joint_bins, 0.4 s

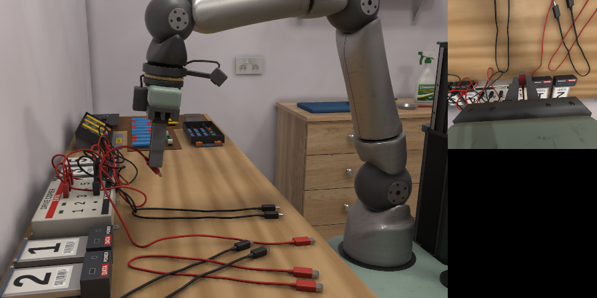R joints -6 11 11 90 -4 72 15, 521 123 130, 13 0 -99, -4 100 0, 15. Torso joints 305. Camera 538 867 335, -17 -95 -25, -99 17 0

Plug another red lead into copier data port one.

128 136 123 128 111 64 134 0 128
